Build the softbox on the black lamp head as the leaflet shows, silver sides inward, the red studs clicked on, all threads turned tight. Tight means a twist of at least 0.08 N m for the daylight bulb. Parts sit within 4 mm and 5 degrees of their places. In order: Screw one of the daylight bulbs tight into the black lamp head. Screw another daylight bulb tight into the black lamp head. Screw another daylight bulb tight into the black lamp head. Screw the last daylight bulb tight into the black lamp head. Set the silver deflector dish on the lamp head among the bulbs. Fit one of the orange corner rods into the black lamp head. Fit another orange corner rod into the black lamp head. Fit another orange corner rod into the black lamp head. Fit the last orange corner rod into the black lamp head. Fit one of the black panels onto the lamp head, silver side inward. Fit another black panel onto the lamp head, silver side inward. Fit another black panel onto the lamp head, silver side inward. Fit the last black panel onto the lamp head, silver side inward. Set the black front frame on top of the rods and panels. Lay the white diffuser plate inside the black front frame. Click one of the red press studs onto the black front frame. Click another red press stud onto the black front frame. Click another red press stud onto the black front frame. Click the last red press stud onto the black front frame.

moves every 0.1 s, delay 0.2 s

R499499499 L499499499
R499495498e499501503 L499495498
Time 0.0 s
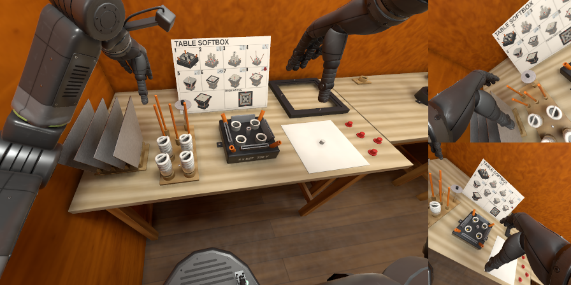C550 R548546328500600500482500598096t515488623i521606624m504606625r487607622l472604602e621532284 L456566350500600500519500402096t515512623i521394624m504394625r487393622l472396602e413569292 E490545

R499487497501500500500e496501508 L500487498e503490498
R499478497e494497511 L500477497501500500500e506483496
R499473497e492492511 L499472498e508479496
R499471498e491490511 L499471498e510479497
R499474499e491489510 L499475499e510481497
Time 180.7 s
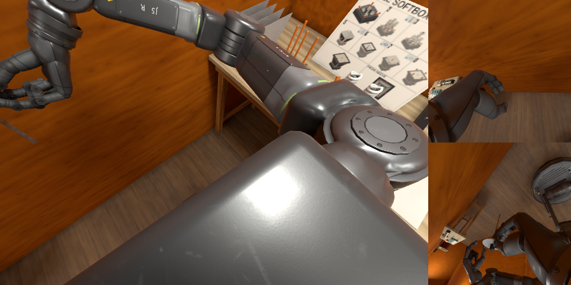C564 R410561298429500430500600500000t515538624i523551625m505553625r489543555l478542551e512563342 L374568254500600500594500466028t515475624i524432625m506432625r490460566l478461560e379546169 E465563

B507465418
B508464416
B508464414
B508463412
B507463412
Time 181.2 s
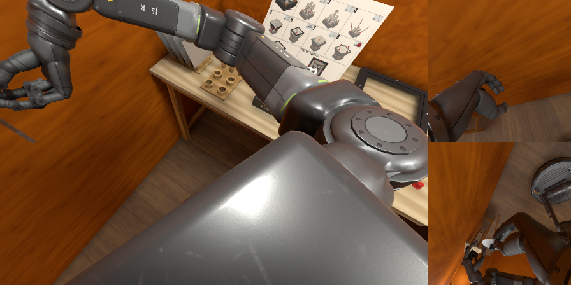C564 R410561298429500430500600500000t515538624i523551625m505553625r489543555l478542551e516563343 L374568254500600500594500466028t515475624i524432625m506432625r490460566l478461560e379546173 E465563

B508463412
B508464414
B508464414
B507464415
B507464416
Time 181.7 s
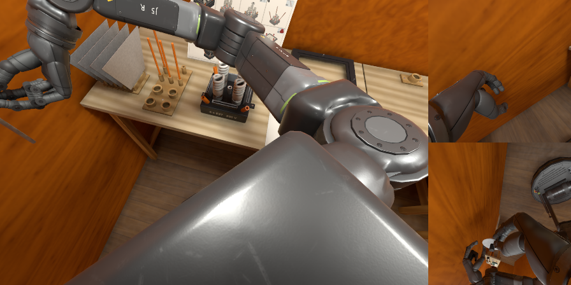C564 R410561298429500430500600500000t515538624i523551625m505553625r489543555l478542551e512563342 L374568254500600500594500466028t515475624i524432625m506432625r490460566l478461560e379546168 E465563

B508465418
B508467422
B507468425
B506469426
B506471431
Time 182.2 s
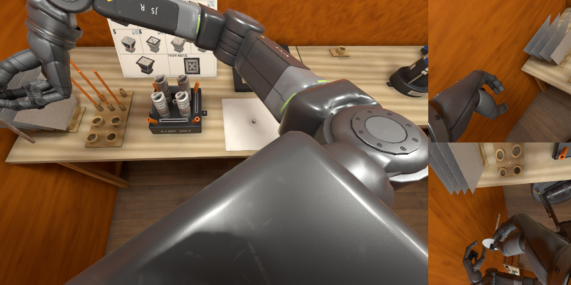C564 R409561298429500430500600500000t515538624i523551625m505553625r489543555l478542551e516563343 L374568254500600500594500466028t515475624i524432625m506432625r490460566l478461560e379546173 E465563

B507473435
B506475440
B506477444
B505479449
B505481455
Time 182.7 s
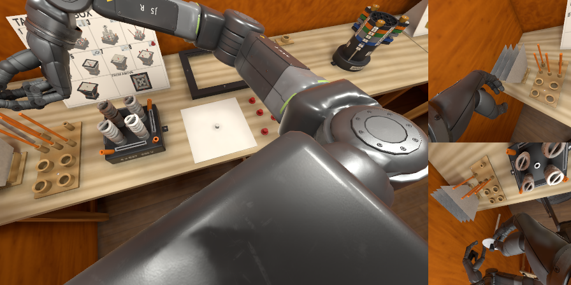C564 R409561298429500430500600500000t515538624i523551625m505553625r489543555l478542551e516563343 L374568254500600500594500466028t515475624i524432625m506432625r490460566l478461560e378546173 E465563

B504483460
B504485465
Rt502518493m500492496 B503488471
B503490477
B502493483
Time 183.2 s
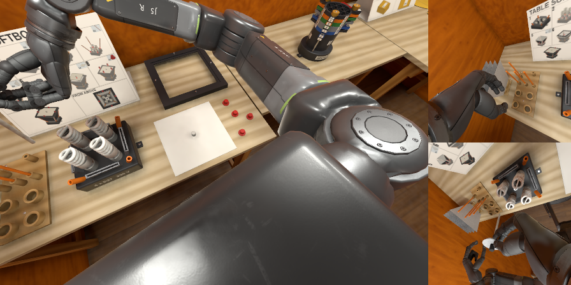C564 R409561298429500430500600500000t514538624i523551625m505553625r489543555l478542551e516563343 L373568254500600500594500466028t515475624i524432625m506432625r490460566l478461560e378546173 E465563

B501496489
hold
hold
hold
hold
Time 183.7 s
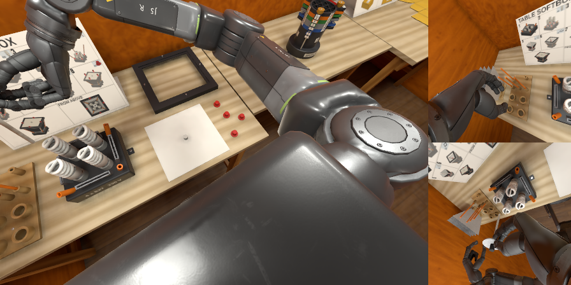C564 R409561298429500430500600500000t514538624i523551625m505553625r489543555l478542551e516563343 L373568254500600500594500466028t515475624i524432625m506432625r490460566l478461560e378546173 E465563

hold
hold
E513496
R501499499 E539489
E573478
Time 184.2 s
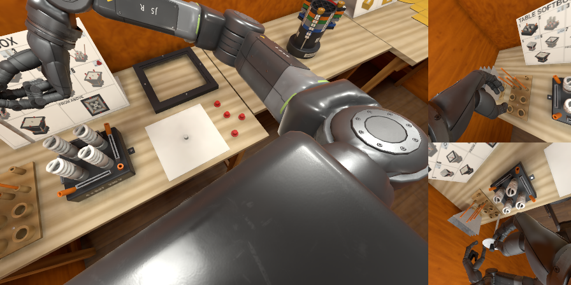C564 R410561299428500430500600500000t514538624i523551625m505553625r489543555l478542551e517563343 L374568255500600500594500465028t515475624i524432625m506432625r490460566l478461560e378546174 E466563

E605469
E630461
E645457
E647456
E636459
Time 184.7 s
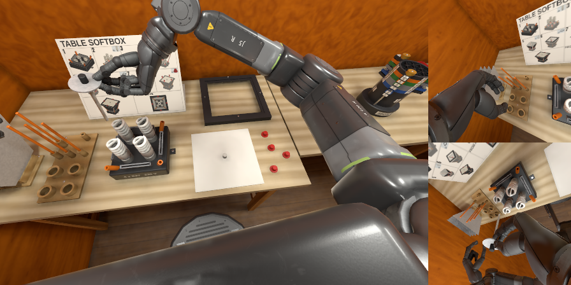C556 R456564334403500477500600500000t514538624i523551625m505553625r489543555l478542551e571566317 L403571315500600500563500422028t515475624i524432625m506432625r490460566l478461560e365549243 E497554

E613466
E580476
hold
hold
hold
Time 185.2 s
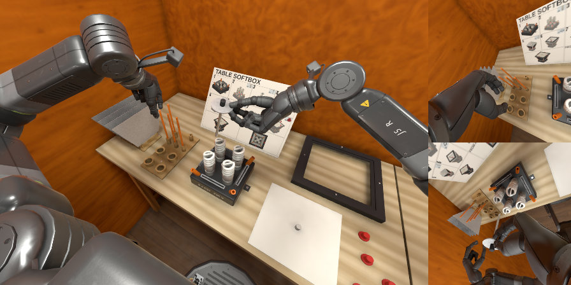C545 R519567340406500533500600500000t514538624i523551625m505553625r489543555l478542551e607569264 L465574353500600500510500400028t515475624i524432625m506432625r490460566l478461560e394552314 E530544

hold
hold
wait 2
R503505499497500498500
R505511499494500495500 L502499498
R507516499493500493500 L509498497
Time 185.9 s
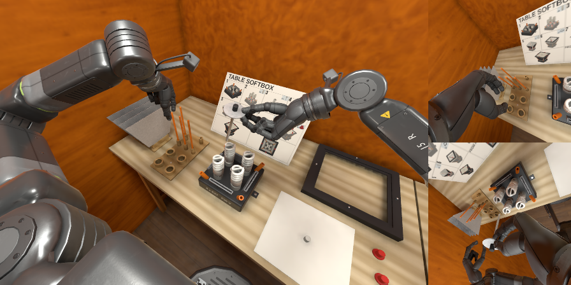C545 R521568340406501535501600498000t514538624i523551625m505553625r489543555l478542551e607569263 L466575354500600500509500400028t515475624i524432625m506432625r490460566l478461560e395552315 E530543

R507519499493500493500 L520497494500499500500
R506523499494500494500 L535496491500498500500
R504526499496500496500 L546496489500498500500e542489533
R502528499e499504499 L552496488500498500500e547479531
R501527499e500515497 L552496487500497500500e547470525
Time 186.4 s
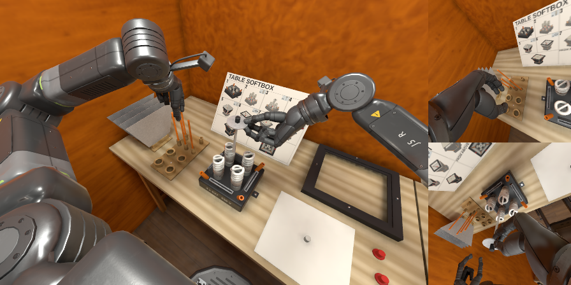C545 R524580340407515534511599488000t514538624i523551625m505553625r489543555l478542551e606569263 L479574351500600500511500401028t515475624i524432625m506432625r490460566l478461560e407551325 E530543

R501529497 L552498486500497500500e548465519
R500527497500500500500 L551500486500498500500e548463513
R500521498 L548506486500498500500e546464508
R499516499 L543514486e543469504
R500508499 L536518488500499500500e538477502
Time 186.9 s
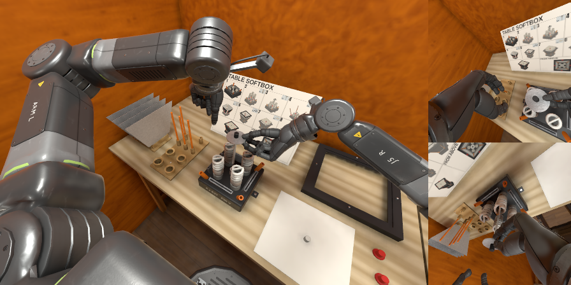C545 R524593340407515534511599487000t514538624i523551625m505553625r489543555l478542551e606576261 L503574345500600500515500401028t515475624i524432625m506432625r490460566l478461560e430533334 E530543

L528519491500499499500e531491503
L518520494e521502504
L508521496
L502520498500500500500
L500516499
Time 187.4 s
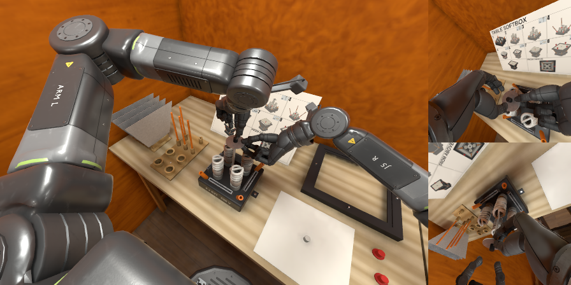C545 R524595340407515534511598487000t514538624i523551625m505553625r489543555l478542551e605577261 L516586342500600500516500401028t515475624i524432625m506432625r490460566l478461560e444529336 E530543

L500508499
hold
L500499498
hold
L500499499
hold
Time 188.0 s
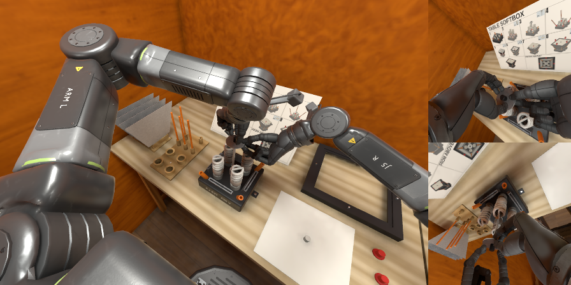C545 R524595340407515534511598487000t514538624i523551625m505553625r489543555l478542551e606577261 L516589342500600500516500401028t515475624i524432625m506432625r490460566l478461560e445531337 E530543

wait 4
R499498499
hold
hold
hold
L501502498t500499500i500502500m500502500
L501504498t500496500i500504500m500504500
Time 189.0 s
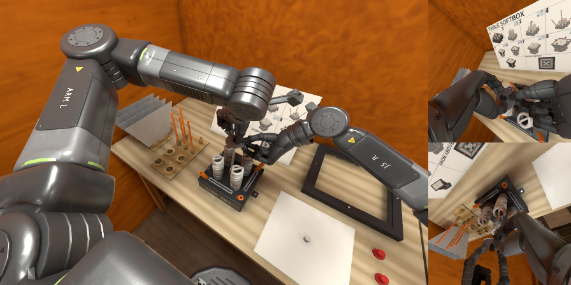C545 R523595340407515534511598487000t514538624i523551625m505553625r489543555l478542551e605577261 L516589342500600500517500401028t515475624i524432625m506432625r490460566l478461560e444531337 E530543

Lm500504500
Li500504500m500504500
L500499499t499497500i500504500m500504500
Rt503517494i497489495 Li500504500m500504500
Lt500497500i500504500m500504500
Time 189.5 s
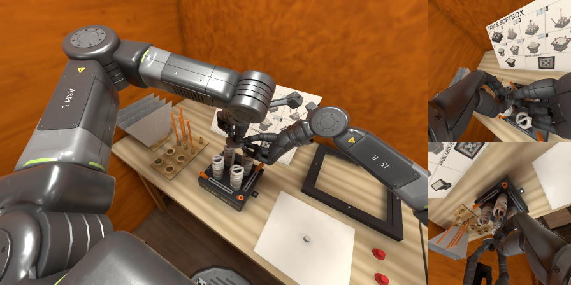C545 R523595340407515534511598487000t514538624i523551625m505553625r489543555l478542551e605577261 L516590342500600500517500401018t515471624i524438625m506437625r490460566l478461560e445532337 E530543

Lt500497500i500504500m500505500
Lt500497500i500504500m500505500
Lt500497500i500505500m500505500
Lt500497500i500505500m500499500
Lt500501500i500505500
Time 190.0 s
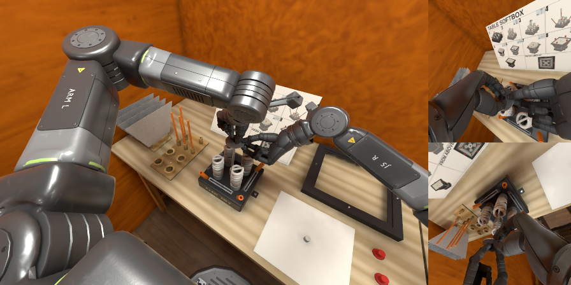C545 R523595340407515534511598487000t514538624i522551625m505553625r489543555l478542551e605577261 L516590342500600500517500401009t515467624i524444625m506443626r490460566l478461560e445532337 E530543

Lt500499500i500501500m500502499
Lt501494499i499502499m500505499r500500499l501499499
Lt500495499i499501499r500500497l501499498
Lt500495499i499502499l501500497
Lt500495498m500504498r500500497l500500497
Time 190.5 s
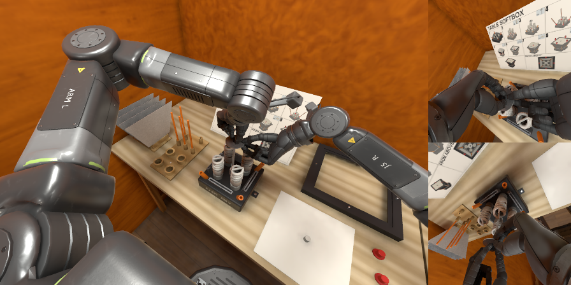C545 R523595340407515534511598487000t514538624i522551625m505553625r489543555l478542551e605577261 L516590342500600500517500401006t515466624i524446625m506443626r490460565l479461559e445532337 E530543

Lt500494498i499503499m500505498r500500497
Lr500500497l500500498
Rt501509497i499494498m500496498 Lr500500497l501499498
Rt501500500i500499500m500499500
Rt500499500i500501500m500501500
Rt500499500i500502500m500502500 Li500502499r499499499l500499498
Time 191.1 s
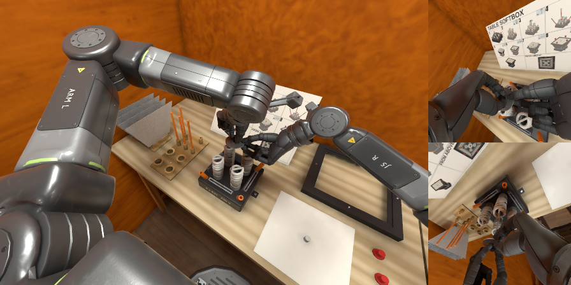C545 R523595340407515534511598487000t514538624i523552625m505553625r489543555l478542551e605577261 L516590342500600500517500401006t515466624i523446625m506443626r491460560l479460554e445532337 E530543

R500499498t500498500i500502500m500503500
Rt500498500i500503500m500503500
Rt501492500i500510500m500508500r500498504l501498502 Lr500499499
Rl500499503
Rt501496500i501508500m501506500r500498507l501498506
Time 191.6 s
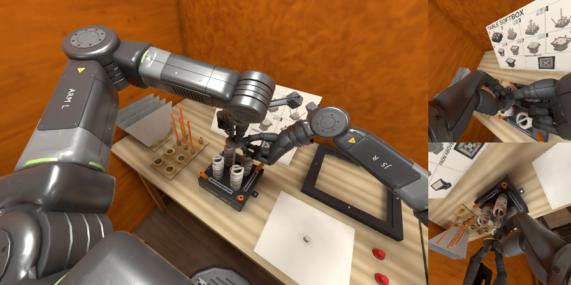C545 R523595340407515534511599487006t514534624i523555625m505557625r489543556l478542551e606577261 L516590342500600500516500401006t515466624i524446625m507443626r490459558l479459552e445532337 E530543

Rr500500504l501499504
Rr500500504l501500502
Rl500500502
Rr500500502
Rr500500502
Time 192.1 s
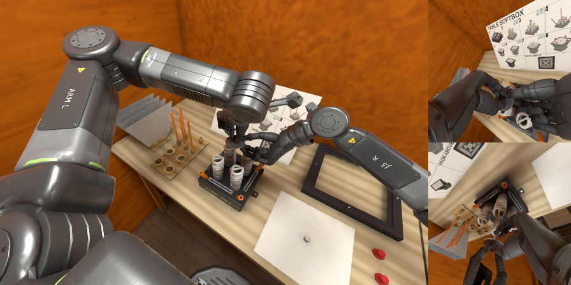C545 R523595340407515534511599487020t515529624i524564625m506564625r490541564l478540557e606577261 L516590342500600500516500401006t515466624i524446625m507443626r490458558l479459552e445532337 E530543

R504498497l501500501
R512497495r500499501l501500501
R520496492r500499501
R524495490
R527494488500499499500
R531493487501497496500
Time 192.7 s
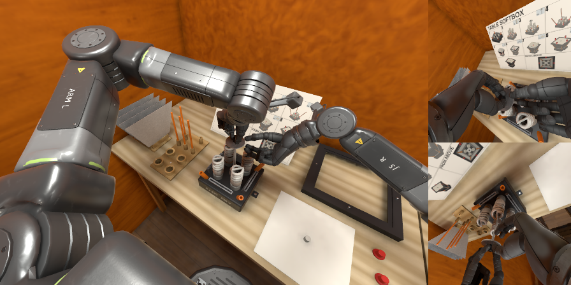C545 R529594338407515534511599487020t515529624i524564625m506564625r490540566l479540559e609577257 L516590342500600500516500401006t515466624i524446625m507443626r490458558l479459552e445532337 E530543

R538490483502494491500 Li499501499m499505497r500499500
R546486478504490485500
R552481473506485479500
R555478470507481474500
R554477468508479471500 L498499499
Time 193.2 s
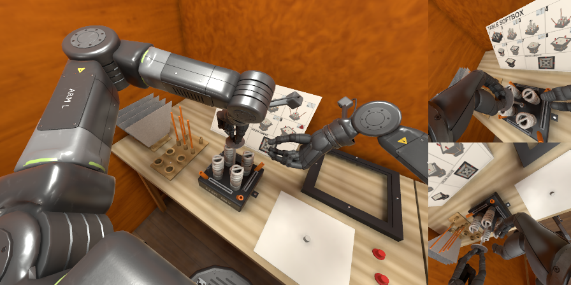C545 R547590330407528525527596493020t515529624i524564625m506564625r490540566l479540559e618569249 L516590342500600500516500401006t515466624i523446625m506444625r490458558l479459552e445532337 E530543

R552477467508478469500 L495499502
R551477465508478468500 L492499503
R549476465508479468500 L492498504
R548476464508479467500 L494498502
R548476462509478467500 L497499501
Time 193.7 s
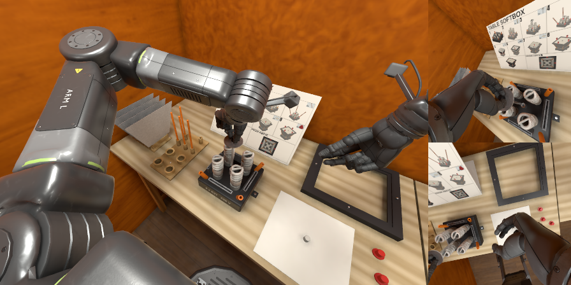C545 R575581313428569502568570522020t515529624i524564625m506564625r490540566l479540559e626554237 L514591343500600500516500401006t515466624i523446625m506444625r490458558l479459552e442533337 E530543

R546477461508479468500
R545477461508479469500e510485454
R540479465507481472500
R533482470505484476500
R524487477504488482500
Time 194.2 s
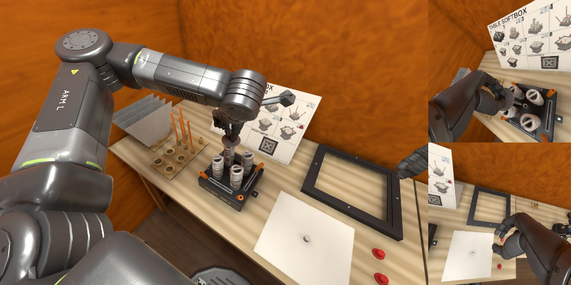C545 R602570293479598497578518559020t515529624i524564625m506564625r490540566l479540559e631546216 L513591344500600500516500401006t515466624i523446625m506444625r490458558l479459552e441533337 E530543

R516490485503491487500
R509494491502495493500 Lt499494498
hold
R500499499500500499500
hold
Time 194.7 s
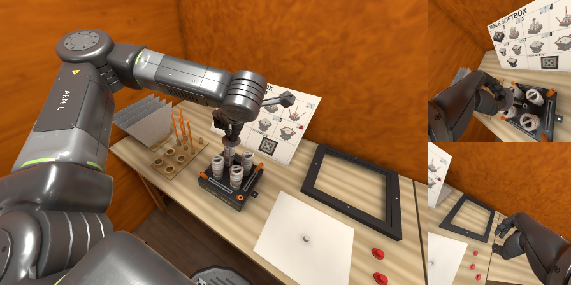C545 R611566286500600500571500570020t515529624i524564625m506564625r490540566l479540559e632546205 L513591344500600500517500401006t515466624i523446625m506444625r490458558l479459552e441533337 E530543

hold
hold
hold
R498499500 L498499500
hold
L498499500
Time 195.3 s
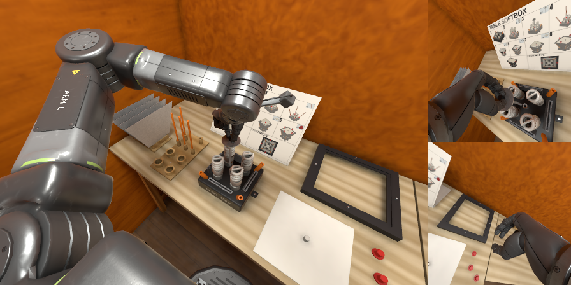C545 R611567286500600500571500570020t515529624i524564625m506564625r490540566l479540559e632546206 L513591344500600500516500401006t515466624i523446625m506444625r490458558l479459552e441533337 E530543

hold
hold
L503499497500500501500
L507500495
L508503495501500501500
L506505496501500501500
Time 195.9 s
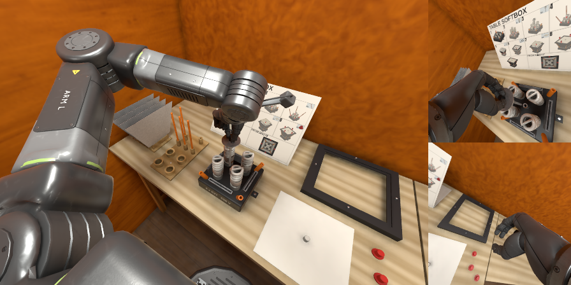C545 R611567286500600500571500570020t515529624i524564625m506564625r490540566l479540559e632546206 L514591343499600500516500401006t515466624i523446625m506444625r490458558l479459552e443533337 E530543

L503507498
L500508499
L498509500
L498508500
hold
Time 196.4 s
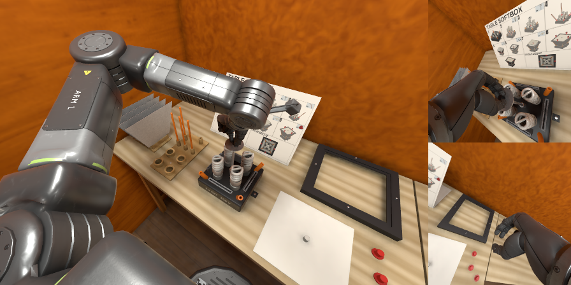C545 R611567286500600500571500570020t515529624i524564625m506564625r490540566l479540559e632546206 L516595342498600501516501401006t515466624i523446625m506444625r490458558l479459552e446534338 E530543

L499501499
hold
hold
L499504499
L499510499
L499513500e502503501
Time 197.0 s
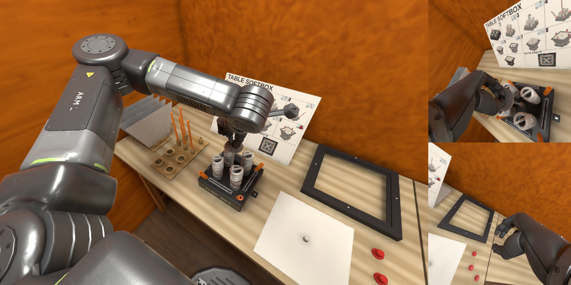C545 R611567286500600500571500570020t515529624i524564625m506564625r490540566l479540559e632546206 L516597342498600501517501401006t515466624i523446625m506444625r490458558l479459552e446536339 E530543

L499511500
L499508500
L500506499
L499504499
hold
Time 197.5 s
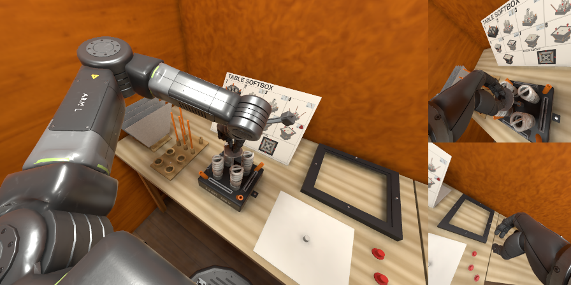C545 R611566286500600500571500570020t515529624i524564625m506564625r490540566l479540559e632546206 L516602342498600501516501401006t515466624i523446625m506444625r490458558l479459552e447537339 E530543

hold
hold
L499499500500499500500t499497499i500501500m500503499
L499499500500498500500t500499500i500500501m500501500
L500499500500498500500t500501500i500499500m500499500
Lt500502500i500498500m500498500
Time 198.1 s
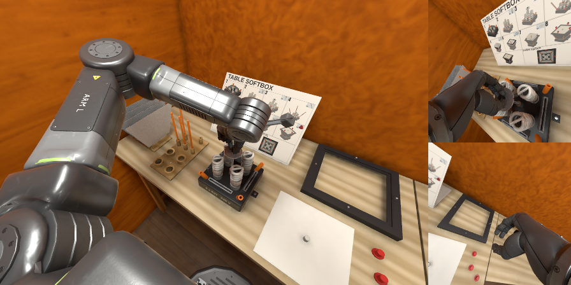C545 R611566286500600500571500570020t515529624i524564625m506564625r490540566l479540559e632546206 L516603343498600501518501402007t514466624i523446625m506443625r490458558l479459552e447537339 E530543

Lt500502500i500497500m500497500
Lt500503500i500496500m500497500
Lt500507500i500490500m500491500r500501502l500501502
Lr500501505l500501504
Lt501504500i500493500r500501504l500501503
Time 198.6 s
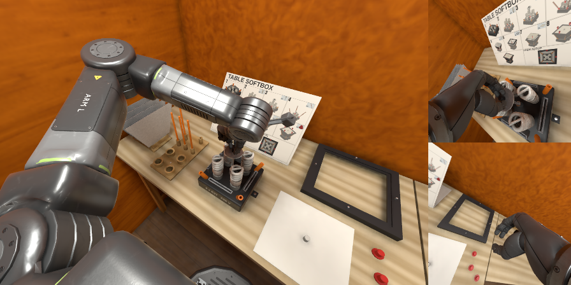C545 R611566286500600500571500570020t515529624i524564625m506564625r490540566l479540559e632546206 L516603343498600500519501402016t514470624i523441625m506439625r490458558l479459553e448537339 E530543

Lt501500500i500497500r500500504
Ll500500502
L498494499t500498500m501501500r500501504l500501504
L498486499t500494499i500502500m500503499r500501501l501501503
L498478500500504500500t501490498i500504499m500505498r500500497l501500498
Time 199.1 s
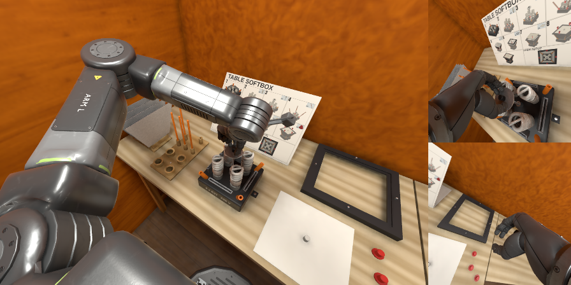C545 R611566286500600500571500570020t515529624i524564625m506564625r490540566l479540559e632546206 L516601342498600501519501402025t515473624i523433625m506433625r490459565l478461558e447537339 E530543

L496473502500512500500r500500497l501499497
L489467508500520500500t500503501i500499501m500499501r500500502l500500501
L478461516500525499500t499502501i500499501m500499501r500500503
L466460525500525499500t499505502r500500503e431499479
L458464531500522499500t500499500
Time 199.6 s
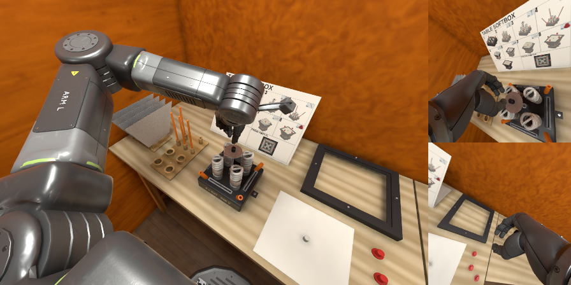C545 R611566286500600500571500570020t515529624i524564625m506564625r490540566l479540559e632546206 L510586347498600501491501400018t515468624i523435625m506436625r490460565l479461559e433533336 E530543

L453473536499519500500t500502501
L451483539499518500500
L451496540500518500500
L452509541500519500500t500501500
L457521538500518500500
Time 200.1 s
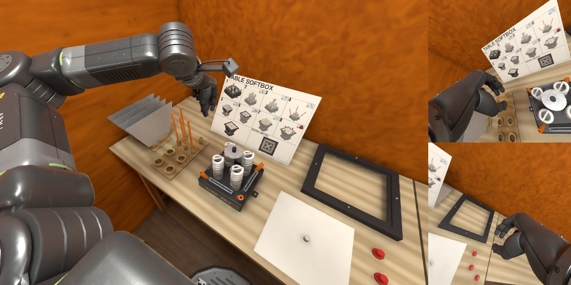C545 R611566286500600500571500570020t515529624i524564625m506564625r490540566l479540559e633546206 L490577364499600500462500407020t515470625i523435625m506436625r490460566l479461559e404542323 E530543

L464532532500515500500
L475538522501510500500
L486538512501506500500
L495532504
L499528500
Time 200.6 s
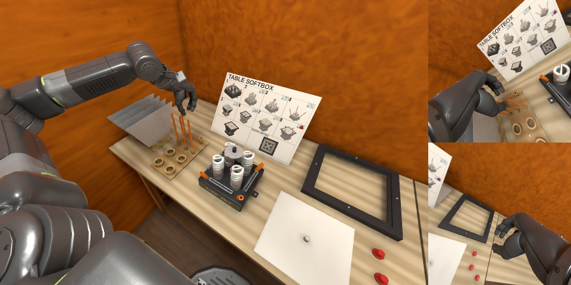C545 R611566286500600500571500570020t515529624i524564625m506564625r490540566l479540559e633546206 L474592378500600500442500418020t515471625i523436625m506436625r490460566l479461559e395551315 E530543

L501523499
L501520499
L500513500
hold
hold
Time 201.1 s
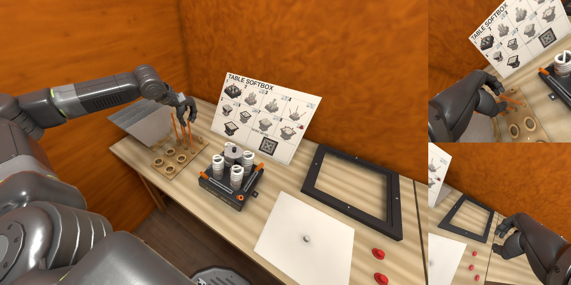C545 R611566286500600500571500570020t515529624i524564625m506564625r490540566l479540559e633546206 L473604378500600500442500419020t515471625i523436625m506436625r490460566l479461559e394554314 E530543

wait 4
L501499499
hold
L502499499
hold
hold
hold
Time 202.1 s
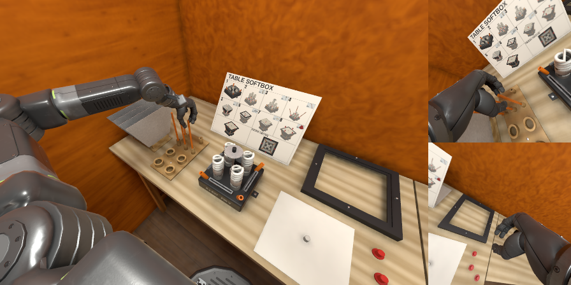C545 R611566286500600500571500570020t515529624i524564625m506564625r490540566l479540559e633546206 L474604378500600500442500418020t515471625i523436625m506436625r490460566l479461559e394554315 E530543

Lt500494500i500505500m500504501
hold
Li500505500m500504500
Lt500495500i500505500m500506500
Lt500495500i500505500
Lt500495500i500505500m500505500
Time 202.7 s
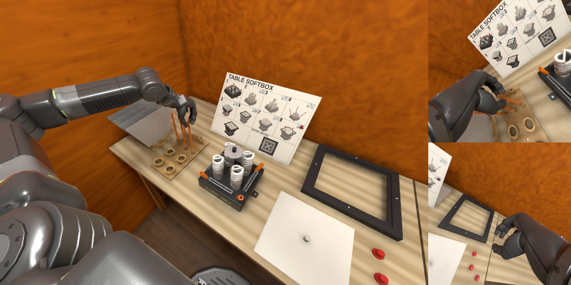C545 R611566286500600500571500570020t515529624i524564625m506564625r490540566l479540559e633546206 L474604378500600500442500418007t515464625i524442626m506442626r490460566l479461559e394554315 E530543

Lt500495500i500505500m500506500
Li500504500m500503500
Lt500496498i500502499m500502498r500500499l500500499
Lr500500497l500499498
Lt500493498i499503499m500504498
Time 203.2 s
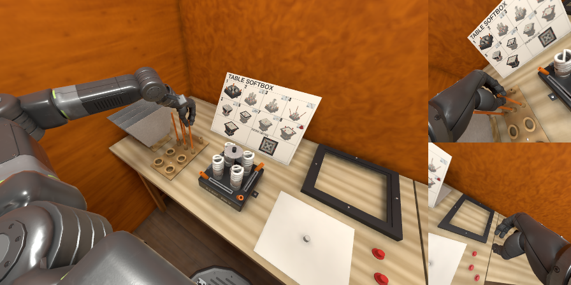C545 R611566286500600500571500570020t515529624i524564625m506564625r490540566l479540559e633546206 L474604378500600500442500418000t515461625i524447626m506446626r490460566l479461559e394554315 E530543

Lr500500497l501499498
hold
hold
L500498500r499499499l500500499
L500496500
L500491500
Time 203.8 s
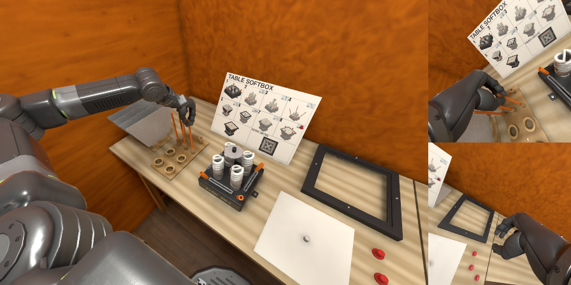C545 R611566286500600500571500570020t515529624i524564625m506564625r490540566l479540559e633546206 L474604378500600500442500418000t515460625i524447626m506447626r491460562l479460556e394554315 E530543

Re499500500 L500485499e500494500
L501476499
L501468499
L506459498499502501500
L515449498498503501500
